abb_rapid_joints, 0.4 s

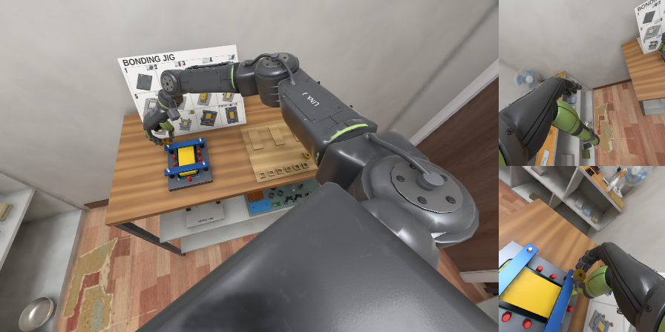R joints 86 21 -102 58 119 -47 -44, 610 -59 92, 0 0 -100, 38 93 0, 20, tips 15 28 124, 23 63 125, 6 64 125, -10 43 56, -22 42 51. L joints 125 70 -73 101 92 -105 31, 402 371 477, 0 0 -100, -100 0 0, 96, tips 15 12 123, 21 -106 124, 4 -106 125, -13 -107 122, -28 -104 102. Torso joints 424. Base. Head -37 56. Camera 80 -40 580, 44 -33 -83, -60 -80 0
T_ROB_R: MoveAbsJ [85.7,21.2,-101.8,57.8,119.0,-46.7,-44.0], vmax, fine, tool0;
T_ROB_R: g_MoveTo 20.3;
T_ROB_R: Set_thumb [14.5,27.9,124.2];
T_ROB_R: Set_index [23.2,62.9,124.8];
T_ROB_R: Set_middle [5.9,63.6,125.4];
T_ROB_R: Set_ring [-9.9,43.4,55.5];
T_ROB_R: Set_little [-21.8,41.8,50.5];
T_ROB_L: MoveAbsJ [125.1,70.2,-72.8,100.7,92.2,-105.3,30.7], vmax, fine, tool0;
T_ROB_L: g_MoveTo 96.0;
T_ROB_L: Set_thumb [15.1,12.0,123.1];
T_ROB_L: Set_index [21.1,-105.7,124.2];
T_ROB_L: Set_middle [4.0,-106.2,125.3];
T_ROB_L: Set_ring [-12.5,-106.9,121.5];
T_ROB_L: Set_little [-28.1,-104.4,102.2];
Set_torso [423.9];
Set_base [0.0,0.0,0.0];
Set_head [-36.5,56.2];

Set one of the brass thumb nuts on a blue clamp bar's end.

T_ROB_R: MoveAbsJ [85.1,20.9,-101.9,57.8,118.7,-46.1,-43.8], vmax, fine, tool0;
T_ROB_R: g_MoveTo 5.4;
T_ROB_R: Set_thumb [14.8,41.3,120.8];
T_ROB_R: Set_index [22.2,57.1,123.0];
T_ROB_R: Set_middle [5.8,55.8,122.5];
T_ROB_R: Set_ring [-10.0,43.6,55.3];
T_ROB_R: Set_little [-21.2,41.3,51.0];
